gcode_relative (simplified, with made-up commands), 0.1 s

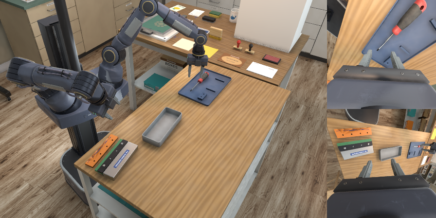R 527 -145 291, -16 47 -87, -27 82 50, 55. L 424 491 95, 4 -13 -99, 72 69 -6, 55. Camera 1221 -571 996, -53 53 -66, 71 71 1

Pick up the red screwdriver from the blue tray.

T1 G91 G1 X-0.1 Y0.3 Z0.1
T2 G91 G1 X-1.4 Y16.3 Z-5.4 A2.5 B1.0 C-8.4 S55.1
